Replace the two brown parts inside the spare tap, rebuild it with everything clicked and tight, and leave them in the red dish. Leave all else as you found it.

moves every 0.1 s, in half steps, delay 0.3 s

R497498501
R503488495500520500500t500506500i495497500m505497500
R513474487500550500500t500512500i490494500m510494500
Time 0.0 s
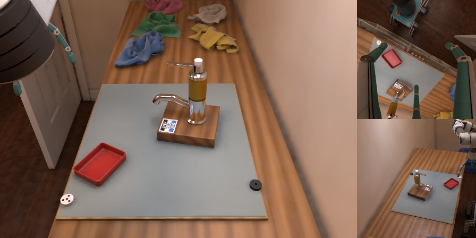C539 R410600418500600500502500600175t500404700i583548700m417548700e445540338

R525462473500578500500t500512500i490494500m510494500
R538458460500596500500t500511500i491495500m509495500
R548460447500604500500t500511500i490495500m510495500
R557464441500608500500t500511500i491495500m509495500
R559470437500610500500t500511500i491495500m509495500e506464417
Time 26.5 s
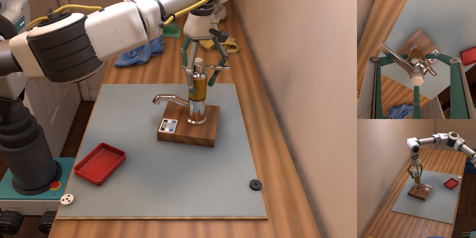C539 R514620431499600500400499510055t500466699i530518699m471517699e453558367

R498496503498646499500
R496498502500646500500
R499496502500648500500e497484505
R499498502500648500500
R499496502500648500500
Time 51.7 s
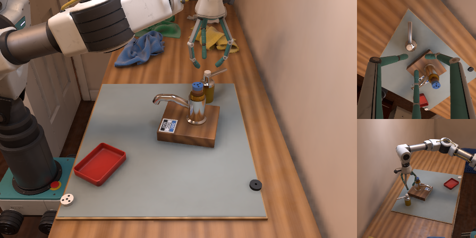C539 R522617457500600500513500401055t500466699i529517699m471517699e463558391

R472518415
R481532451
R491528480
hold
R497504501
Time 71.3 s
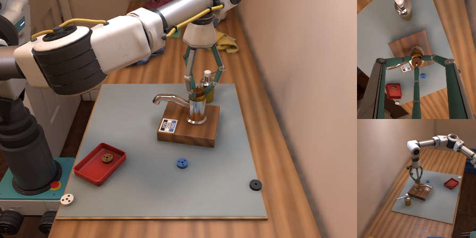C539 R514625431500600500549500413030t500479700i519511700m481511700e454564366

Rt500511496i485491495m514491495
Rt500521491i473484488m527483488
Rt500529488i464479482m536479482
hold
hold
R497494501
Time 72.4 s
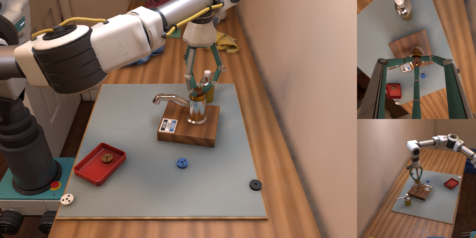C539 R514625431500600500549500413022t500484698i516508699m484510699e455564366

R497456501
R497456501
R497464501i465483484m532479484
hold
hold
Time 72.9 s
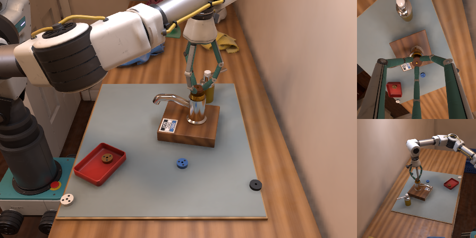C539 R514621431499600500549500413022t500484698i516508699m484510699e454563366

Rt500521492i471485487m528481487
R501498503
Rm529481487
R496494502t500520493i474486489m526483488
R489480498t500516495i478488492m522485491
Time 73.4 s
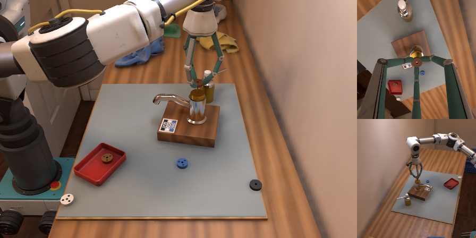C539 R514617431499600500549500413023t500484698i516509699m483510699e454561367

R476466490t500514496i481489493m519487492
R448468471t500512496i483491494m517488493
R415484451t500511497i484492495m516489494
R392510435i486492495m515490494e432514400
R378532427t500510498i487492496m514491495e422526393
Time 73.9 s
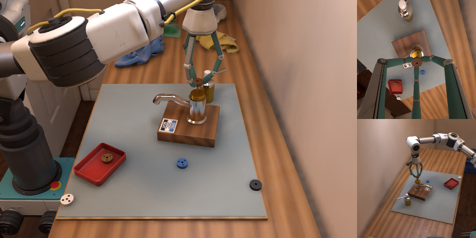C539 R513615430499600500549500413023t500484698i516509699m483510699e454560366

R374548426i487493496e415534393
R373556428t500511497m515491495e412542398
R373560428t500512496i486492495m515490494e404548400
R375560429e401552408
R375560429e390552411
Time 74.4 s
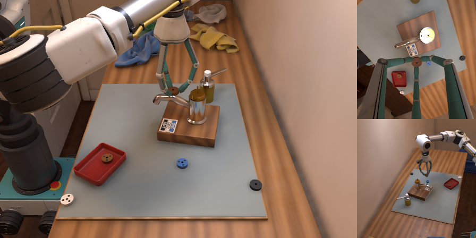C539 R495617418500600500549500413024t500483699i516509699m483509699e441562349

R375560429e385552419
R376562427
R377566428
R384572433t500511497m514491495
R392576439
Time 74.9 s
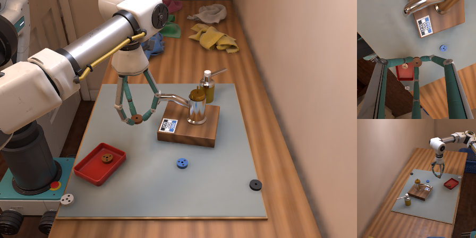C539 R469631402500600500549500413024t500483699i516509699m483510699e417573328

R417572455
R444564473
R472542488
R488522497
hold
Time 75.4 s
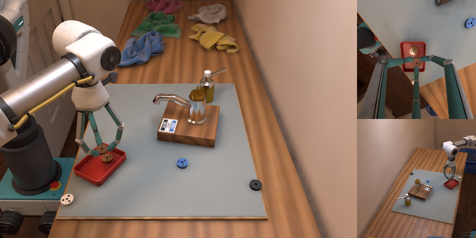C539 R448645390500600500549500413024t500483699i516509699m483510699e395583319

hold
Ri487492496
R499498502
R499502502
R499516502
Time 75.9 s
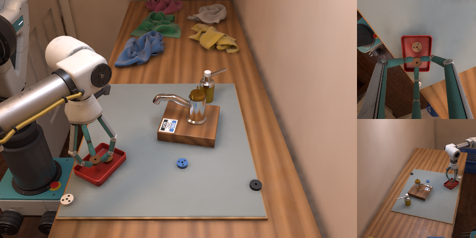C539 R446649388500600500549500413024t500483699i516509699m483510699e393584318

R500532500
R500542500
R499540502
R498528503
hold
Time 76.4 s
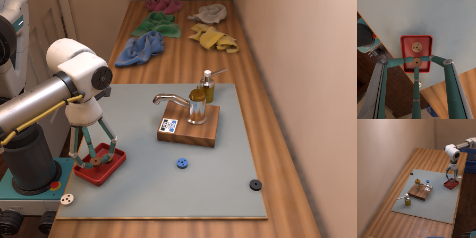C539 R446652388499600500549500413024t500483699i516509700m483510699e393585318

hold
hold
R499498502t500508497i490494496m511493496
R499496502t500503499i497498499m504498499
Rt500499500i501500500m499500500
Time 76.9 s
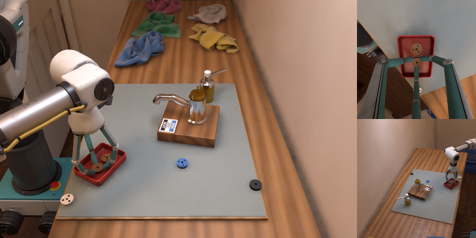C539 R446657388500600500549500413024t500483699i516509700m483510699e393586318

R499490502t500499500i501501500m499501500
R499474502t500498500i501501500m499501500
R502454501t500498500i502501500m498501500
R519432500t500494500i505503500m496502500
R543420495
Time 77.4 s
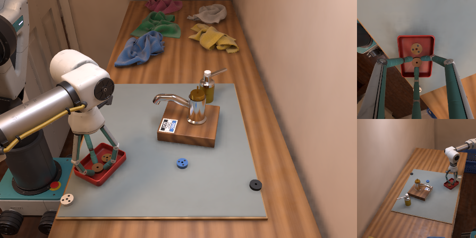C539 R446656388500600500549500413028t500481699i518511700m481511700e393586318

R578426491t500496500e548472510
R606442487
R627462483
R637474482
R640484481
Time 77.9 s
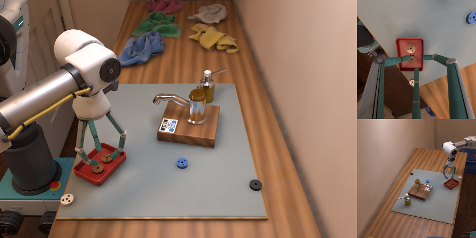C539 R454644387500600500549500413039t500474699i523513700m477513700e397583319

R642490481
R642496481e583482541
R642496481
R642496481
R642496481
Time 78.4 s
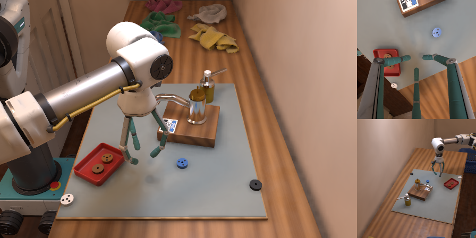C539 R483640383499600500549501413039t500474699i523513700m477513700e416578327

R644496482
R644496482
R641496482e591492578
R641498482
R642502481
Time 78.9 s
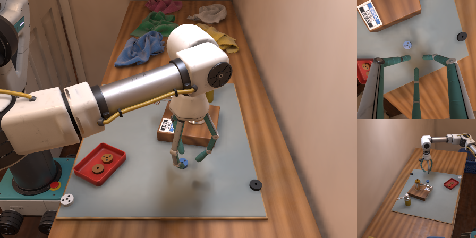C539 R511640379498600500549501413039t500474699i523513700m477513700e433575338

R640512481
R630532482
R611548485
R575556492
R541554494
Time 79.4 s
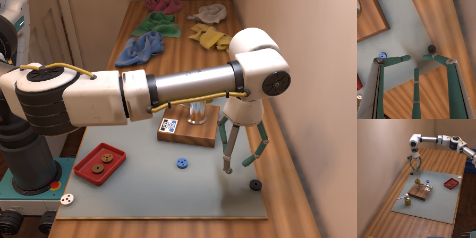C539 R537641376498600501549501413039t500474699i523513700m477513700e448575353

R515538498
hold
hold
hold
hold
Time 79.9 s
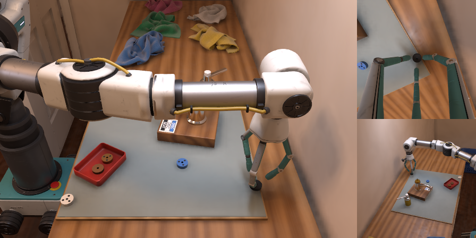C539 R550651374499600500549501413039t500474699i523513700m477513700e460581369

hold
R496512502
R496526502
R496534502
R496532502
R496520502
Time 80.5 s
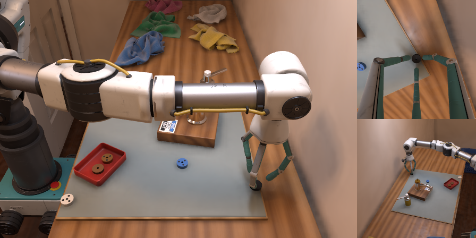C539 R550652374500600500549500413039t500474699i523513700m477513700e460582369

hold
hold
hold
hold
Rt500504500i495497500m504497500
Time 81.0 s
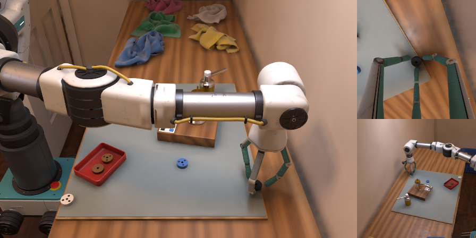C539 R550658374500600500549500413039t500474699i523513700m477513700e460584369

hold
Rt500504500i495497500m504497500
Rt500504500i495497500m504498500
Rt500504500i495497500m504498500
Rt500499500i499499500m505498500
Rt500504499i494496498m506497498
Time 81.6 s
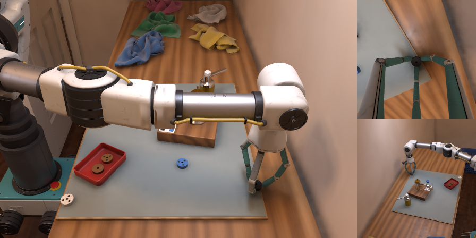C539 R550658374499600500549500413028t500479699i517510700m482510700e460584369

Rt500509497i487492495m512493495
Rt500515495i481490492m517490493
Rt500513496m516491494
hold
Ri482489493m517492494
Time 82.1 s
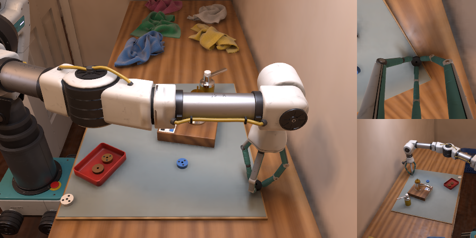C539 R550658374499600500549500413025t500481699i516509700m484509699e460584369

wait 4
R493496503
hold
hold
hold
Ri483489493m517493494
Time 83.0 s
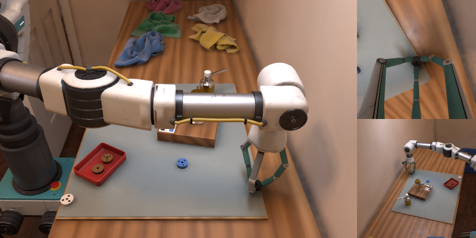C539 R550658374499600500549500413024t500481698i515509699m483508699e460584368

hold
hold
R496474502
R494446506
R488408516
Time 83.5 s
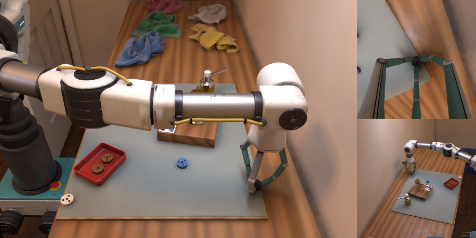C539 R549658374500600500549500413024t500481698i516509699m484509699e459584368

R479382532
R466372552
R454374573
R441386590
R433400604
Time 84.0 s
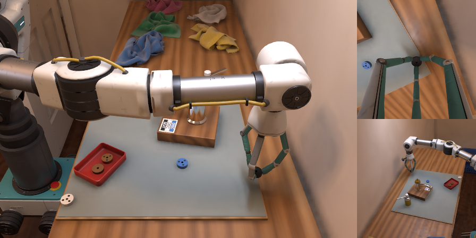C539 R548645376500600500549500413024t500481698i516509699m484509699e459579367

R426414612
R423424620e487464494
R421430623e490464501
R421432623e493466508
R420438625e498468515
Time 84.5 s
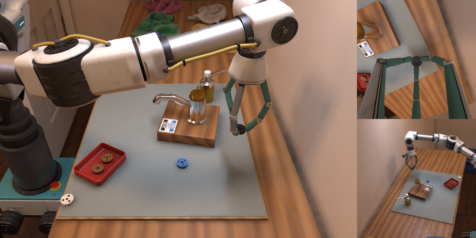C539 R537625394500600500549500413024t500481698i516509699m484509699e454568363

R419444626
R422466621
R430488609
R450516579
R468532549
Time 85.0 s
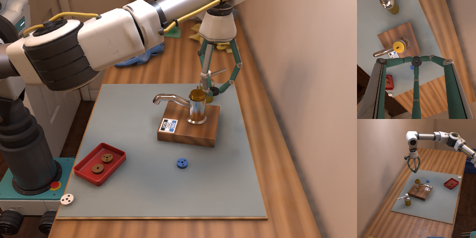C539 R520612420500600500549500413024t500481698i516509699m484509699e453560365

R483532525
R492520509502500501500
hold
Ri482489493m517494494
hold
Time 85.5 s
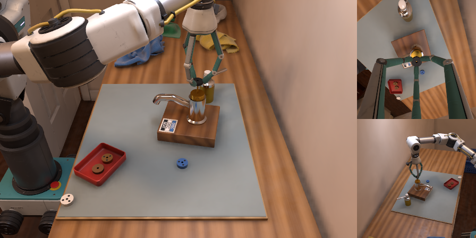C539 R514617430500600500549500413024t500481698i516509699m484509699e454561367

hold
hold
hold
R501498503
hold
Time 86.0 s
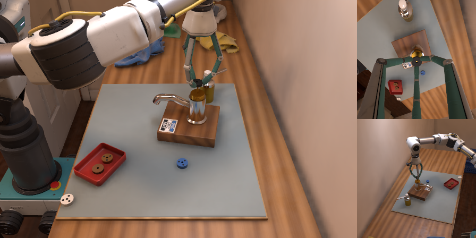C539 R514617430499600500549501413024t500481698i516509699m484510699e454561366

Rm516492494
hold
hold
hold
hold
hold
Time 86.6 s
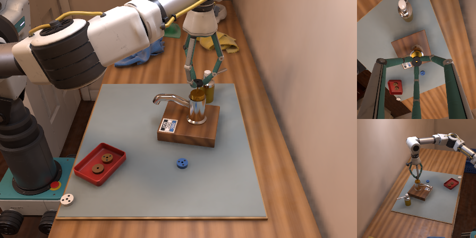C539 R514617430499600500549501413024t500481698i516509699m484509699e454562367

R498502503
R498506503
R498510503t501511497i481490492
R499514502
R499518502
R499524502
R498526503
R499530502
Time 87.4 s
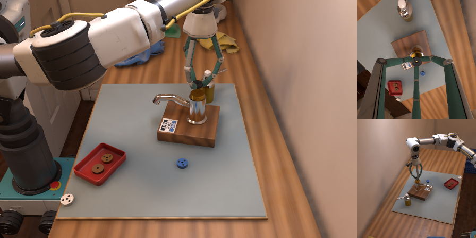C539 R514619431499600500549501413024t500481698i516509699m484509699e454563366

R497524501
R497516501
hold
hold
hold
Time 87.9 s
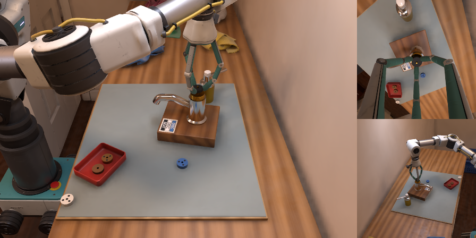C539 R514623431499600500549501413024t500481698i516509699m484509699e455564366

hold
R497500501t500505499i491495497m508496498
R497498501t500499500i500500501m500500501
R497496501i501500500m499500500
R499494502t500499500i501501500m499501500
R499486502t500498500i501501499m499501499
R499478502
R499474502
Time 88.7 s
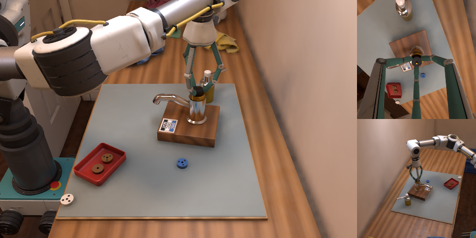C539 R514623431499600500549501413027t500480699i518510700m483510699e455565366

R497474501i502501500m498501500
Rt500499501m498501501
Ri501501501
R498494503
Rt500499500
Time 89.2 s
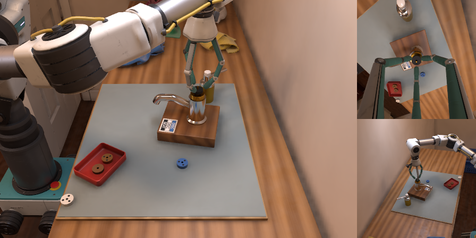C539 R514620430499600500549501413031t500478699i520511699m481511699e454563366

hold
hold
R499500502t500503500i497498500m502499500
Rt500509500i495497500m504498500
R499502502t500505500i495497500m504498500
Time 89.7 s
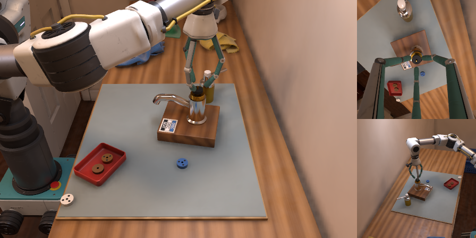C539 R514619431499600500549501413034t500476699i520512700m480512699e455563367

Rt500505500i495497500m504498500
R496502502t500504500i496497500m504498500
R496502502m504497500
R497508501t500507498i491495497m509495497
R499512502t500499500i499500500m501499500e499504497
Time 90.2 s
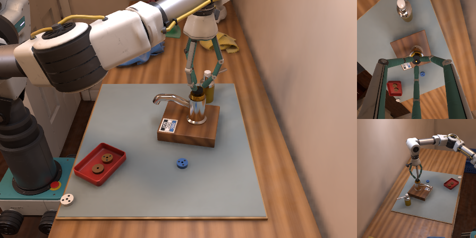C539 R514620431499600500549501413018t500485700i513508700m486509699e455563367

R499518502t500498501
R498518503t500497501i504502501
R498520503
R499524502i504501501m498501501
R499520502
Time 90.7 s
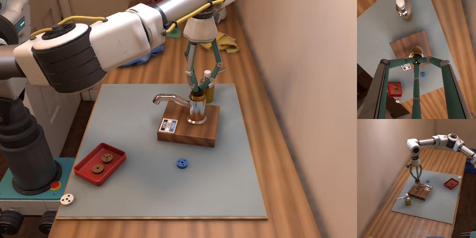C539 R514621431500600500549501413010t500488699i509506699m490506699e454563366

Rt500498501i504501502
Rt500497501m497501502
Ri505501502
Ri505502502
hold
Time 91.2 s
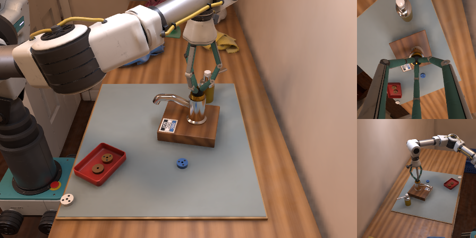C539 R514623431500600501549501413011t500488699i510506699m490506698e455564366

R499514502t500493502i509504503m493503503
R499500502t500485502i515507502m487507502
R497482501t500479502i521511502m481510502
R490454494t500487500i522511502m480511502
R477428484t500499499i504503500m491505501
R449428465t500505499i495498499m503499499
R425450443i492497499m506497499
